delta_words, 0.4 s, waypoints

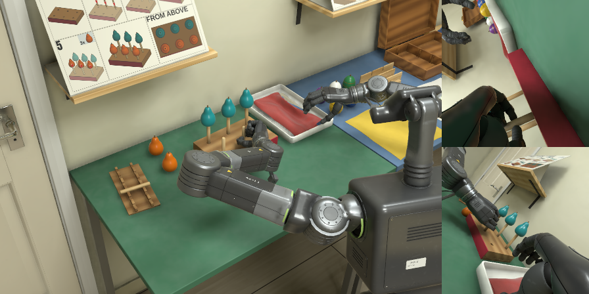R 323 988 1415, -58 82 3, -82 -58 -1, 62, tips 15 8 124, 21 85 125, 4 85 125, -13 86 121, -27 88 109. L 67 1013 1336, -74 30 60, -62 4 -79, 2, tips 18 -34 106, 18 -57 108, 7 -44 67, -10 -42 60, -21 -40 55. Base. Camera 1083, 0 62 78, 100 0 0

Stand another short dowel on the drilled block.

R right 0 tipaway 0 open 1t500499500i500500500m500500500l500500500 L down 5 tipaway 0 close 2t500498499i500503499m500500500r500500500l500500500 B500500500
